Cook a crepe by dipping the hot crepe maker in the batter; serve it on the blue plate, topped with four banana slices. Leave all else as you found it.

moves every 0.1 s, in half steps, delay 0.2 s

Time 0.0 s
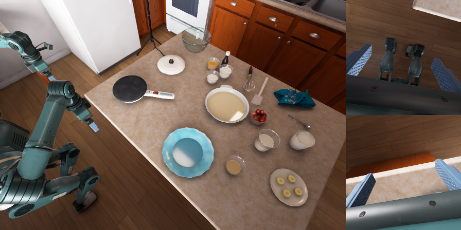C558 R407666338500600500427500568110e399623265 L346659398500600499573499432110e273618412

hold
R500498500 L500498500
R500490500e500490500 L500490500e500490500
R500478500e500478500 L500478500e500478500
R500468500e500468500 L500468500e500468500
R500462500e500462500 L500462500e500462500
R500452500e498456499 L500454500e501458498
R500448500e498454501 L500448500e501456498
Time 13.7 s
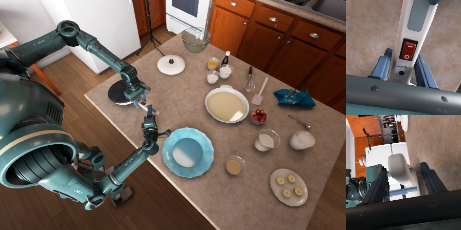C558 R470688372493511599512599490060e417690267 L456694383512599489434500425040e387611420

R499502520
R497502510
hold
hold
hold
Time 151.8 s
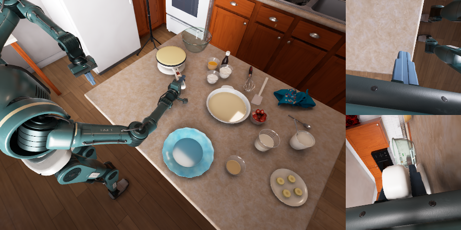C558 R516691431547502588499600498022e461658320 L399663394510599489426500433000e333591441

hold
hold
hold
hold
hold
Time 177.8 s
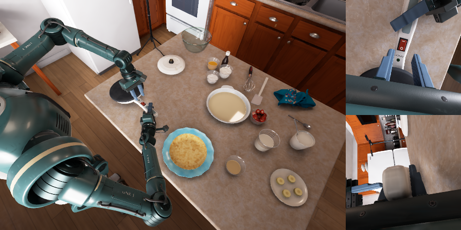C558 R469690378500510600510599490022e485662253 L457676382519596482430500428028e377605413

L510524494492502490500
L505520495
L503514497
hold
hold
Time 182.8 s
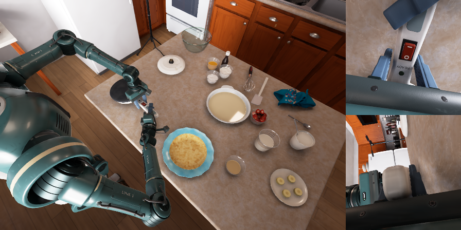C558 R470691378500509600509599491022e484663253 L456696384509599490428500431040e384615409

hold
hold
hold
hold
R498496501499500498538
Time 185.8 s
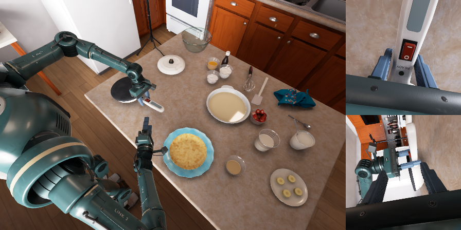C558 R469680346500509600510599491060e487638228 L461696391510599492442499418040e385616408

L528506557503462505500e525508478
L526506559503462505500
L522510551502468507500
L516516540504476509500
L512520524505486512500
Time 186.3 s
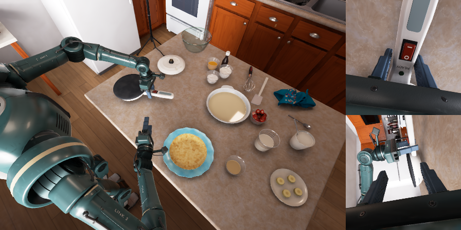C558 R469680346500509600510599491060e488638228 L469698406508600497474499403040e392619403

L508518510504494509500
L504510501502498507520
L500504500501500502500
hold
L499500502
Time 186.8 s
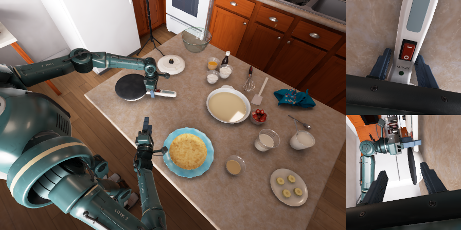C558 R469680346500509600510599491060e487638228 L471702410500600499483499401048e401626393

hold
hold
hold
hold
L500488500
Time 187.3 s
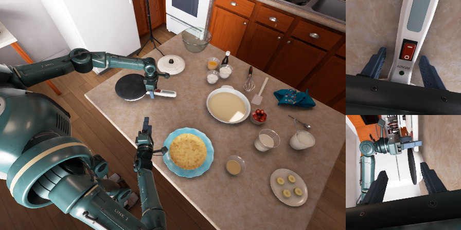C558 R469680346500509600510599491060e487639228 L471702410500600500483500401060e401626393

L500472500
L499444502
R502500501498500499500 L498424501
R512500501492500498500 L488412505500504500500e480438530
R524500502484502498500 L479416511500506500500
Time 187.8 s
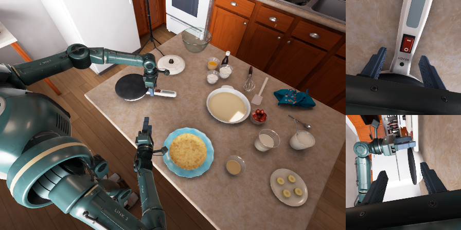C558 R469680346500509600510599491060e487639228 L471693410500600500483500401060e399622395

R534500503478502496500 L469440517499508502500
R536500503476502496500 L467468516498510501500
R538500504476502496500 L466480518498510499500
R539500502476502496500 L466480518500510500500
R539500502476502496500 L464482517500510500500
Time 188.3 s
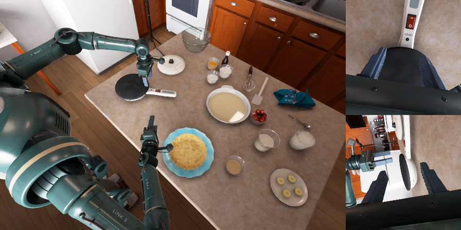C558 R476680347502524597512596476060e489633228 L465678413500600499477499403060e392610403

R537500501476502498500 L467484516500508500500
R537502501476502498500 L469488517499508502500e473484516
R537502501478502498500 L471490517499508502500
R537500501478502496500 L471488515500508500500
R537500501478502496500 L469486515500510500500
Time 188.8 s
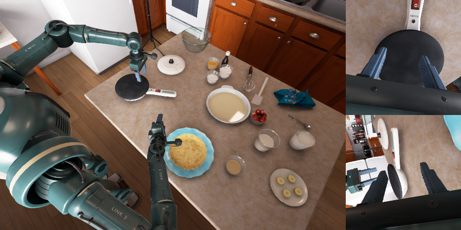C558 R486680348504544590514589456060e493625230 L456674417500600499469499405060e383605410

R539500502474502497485 L466486518500510500500
R548502500469502498500 L459484522500512500500
R555502502466500497500e520468534 L452482525500512500500
R557502503466500497500e520470541 L450482526500514500500
R572502502458500495500 L440478532499518502500
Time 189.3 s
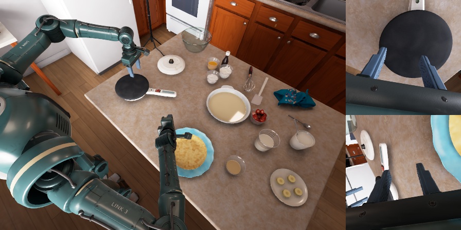C558 R497680348508563578516576437047e496618235 L447670422500600500460500408060e373603414

R591504499446498494500 L423470540499522502500
R603502500439498494500 L411464547500524500500e417480517
R606502499439498496500e521468609 L409464548500526500500
R604502498443498497500e514472620 L412466545499524502500
R598500499447498496500 L421468541499522502500
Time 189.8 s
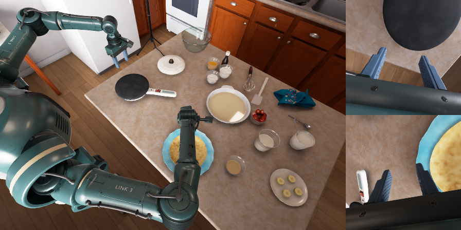C558 R519681348511589544519542411045e502610252 L429663432500600500445500416060e355598420

R573504498457500497500 L438476531500518500500
R548504500471500499500 L459484520500512500500
R527502499486500498500 L479490511499506502500
hold
hold
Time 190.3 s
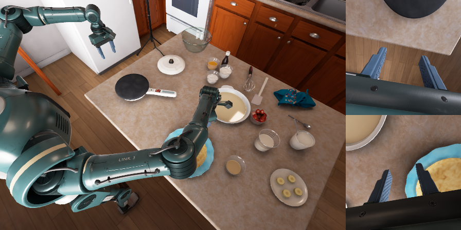C558 R541681348512599503521501402045e504607279 L410655441500600499430500428060e338597421

R500502500500500500500 L500502500500500500500
hold
hold
hold
hold
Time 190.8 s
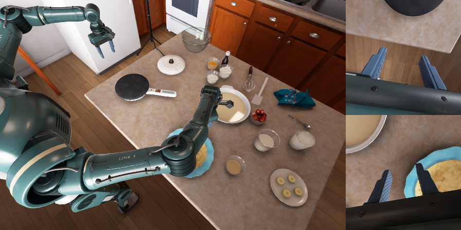C558 R542681348512599502521500402045e503607281 L409655442500600499430499429060e338597421

B500498500
B500496500
B501492500
B501489500
B501486500
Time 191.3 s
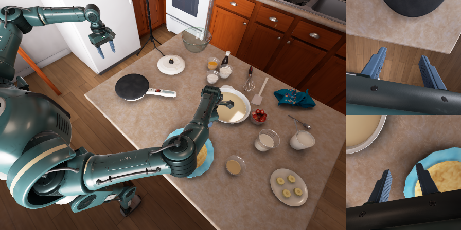C558 R542681347512599502521500402045e504607280 L410655441500600499430499429060e338597420

B501484500
B502481499
B502478499
B502475500
B502473500
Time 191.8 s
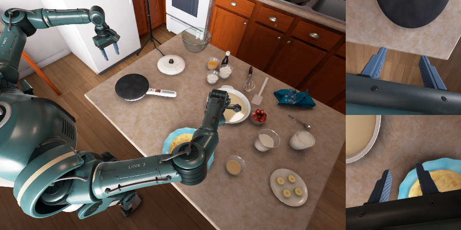C558 R549681342512599502521500402045e510607276 L417655436500600499430499429060e345597416

B502471500
B503469499
B503467499
B503465499
B503464500
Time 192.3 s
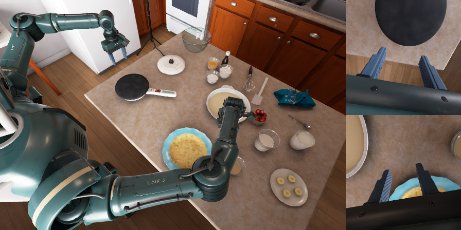C558 R562681333512599502521500402045e522607267 L430655427500600499430499429060e357597407

B503462500
B503461500
B503461499
B503460499
B503460499
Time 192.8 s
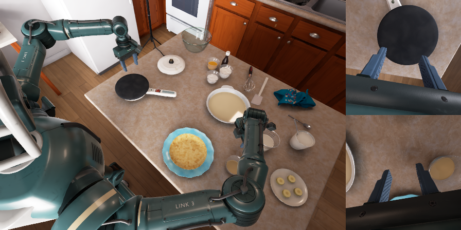C558 R578681320512599502521500402045e538607255 L446655415500600499430499429060e373597395

B503459500
B503460499
B504460499
B504461499
B503461500
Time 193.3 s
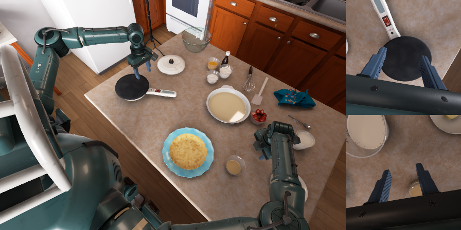C558 R595681307512599502520500402045e555607241 L464655402499600499430499429060e390597382

B503462500
B503464500
B503465499
B502467499
B502469499
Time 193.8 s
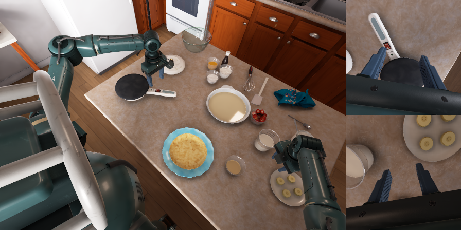C558 R612681295512599502520500402045e571607229 L480655389499600499429499429060e407597370

B502471500
B503473500
B502475500
B502478499
B502481500
